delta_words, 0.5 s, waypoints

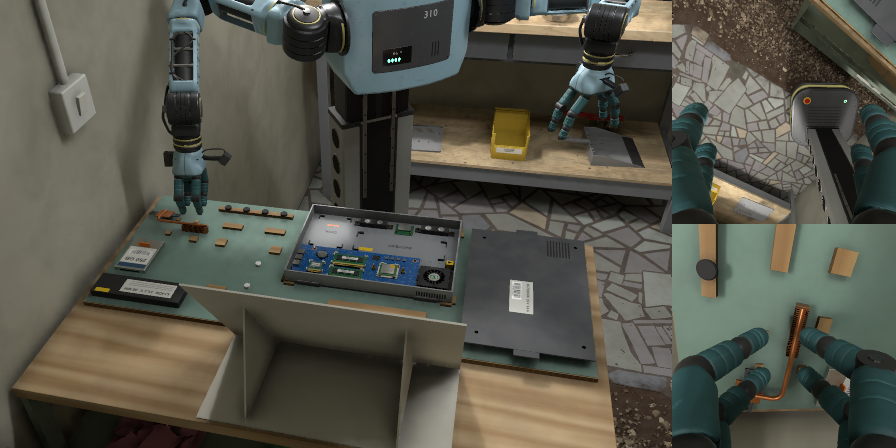R -343 853 1210, -5 99 -16, -3 -16 -99, 23, tips 19 -19 131, 19 20 131, -19 19 131, -19 -19 131. L 508 706 1264, 0 100 0, -93 0 -36, 112, tips 19 66 131, 19 -66 131, -19 -66 131, -19 66 131. Base. Camera 925, -2 60 80, 100 3 0

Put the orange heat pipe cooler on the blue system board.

R left 84 down 13 away 44 tipnear 3 cw 10 tipright 1 open 1i500500500m500500500r500500500 L right 0 tipaway 0 B500500500
